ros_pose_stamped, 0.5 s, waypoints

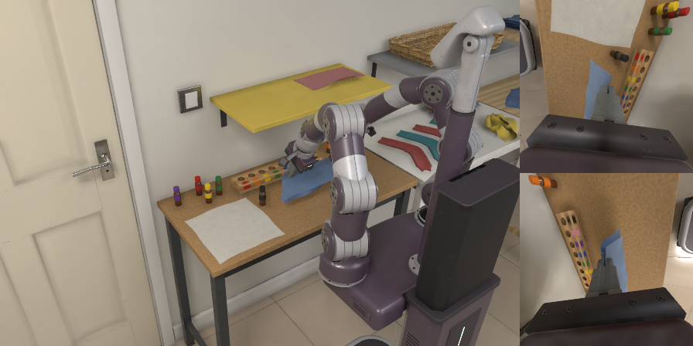R 450 -111 175, 47 1 -88, -88 0 -47, 2. L 452 71 175, 46 0 -89, 89 0 46, 2. Base. Camera -604 866 1027, 71 -45 -54, -55 -84 -2
right_pose: {position: {x: 0.4496, y: -0.1112, z: 0.1745}, orientation: {x: -0.686, y: 0.686, z: -0.168, w: 0.175}}
right_gripper: {position: 0.0021}
left_pose: {position: {x: 0.4523, y: 0.0711, z: 0.1747}, orientation: {x: 0.685, y: 0.689, z: 0.167, w: 0.166}}
left_gripper: {position: 0.0019}
base: {forward: 0.0000, left: 0.0000, turn_left: 0.000}

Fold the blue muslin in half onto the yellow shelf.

right_pose: {position: {x: 0.4496, y: -0.1112, z: 0.2217}, orientation: {x: -0.686, y: 0.686, z: -0.169, w: 0.175}}
right_gripper: {position: 0.0014}
left_pose: {position: {x: 0.4521, y: 0.0718, z: 0.2217}, orientation: {x: 0.685, y: 0.689, z: 0.167, w: 0.166}}
left_gripper: {position: 0.0014}
